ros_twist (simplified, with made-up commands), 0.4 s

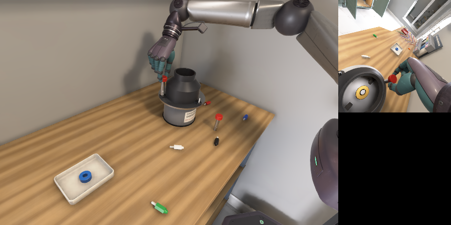R 658 30 194, 0 -1 -100, -7 100 -1, 12, tips 16 28 125, 15 64 126, 7 45 62, -10 43 56, -22 41 51. Base. Camera 311 544 483, 42 -70 -58, -82 -56 8

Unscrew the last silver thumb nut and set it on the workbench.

twist: {linear: {x: -0.001, y: 0.001, z: 0.000}, angular: {x: 0.00, y: 0.01, z: 0.30}}
gripper: {position: 0.000}
thumb: {thumb_x: 0.000, thumb_y: 0.000, thumb_z: 0.000}
index: {index_x: 0.000, index_y: 0.000, index_z: 0.000}
middle: {middle_x: 0.000, middle_y: 0.000, middle_z: 0.000}
ring: {ring_x: 0.000, ring_y: 0.000, ring_z: 0.000}
little: {little_x: 0.000, little_y: 0.000, little_z: 0.000}
cmd_vel: {linear: {x: 0.000, y: 0.000}, angular: {z: 0.000}}
